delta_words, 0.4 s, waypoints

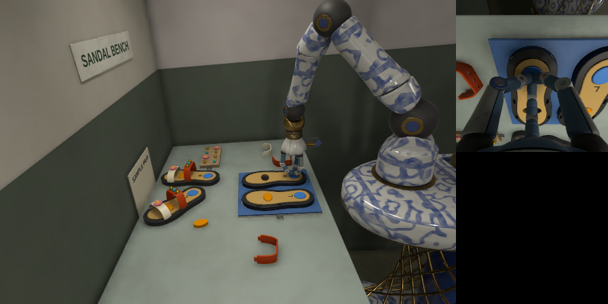R 199 594 986, 0 100 1, -54 0 -84, 0, tips 0 -8 144, 6 4 144, -7 4 144. Base. Camera 638, -4 44 90, 100 9 0

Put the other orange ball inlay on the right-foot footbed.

R left 61 up 23 near 38 cw 2 open 46t500477503i521512502m480512502 B500500500
